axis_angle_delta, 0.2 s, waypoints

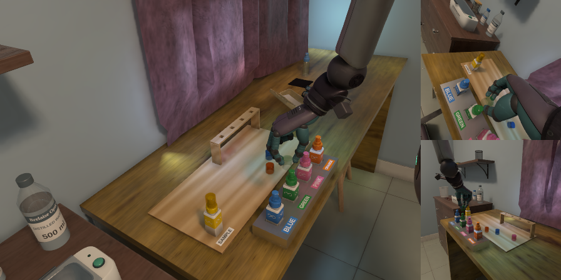R 409 54 165, -1 1 -100, 85 52 0, 17, tips 15 31 125, 24 63 125, 6 63 126, -10 43 56, -22 41 51. Base. Camera 157 647 635, 54 -65 -54, -81 -59 -9

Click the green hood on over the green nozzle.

position: -0.7 -1.0 -0.5; rotation: -0.10 -0.10 -0.99 3.9; gripper: 0.3; thumb: 0.0 1.2 -0.3; index: -0.1 -0.4 -0.1; middle: 0.0 -0.7 -0.3; ring: 0.0 0.0 0.0; little: 0.1 0.0 0.1
base: 0.0 0.0 0.0
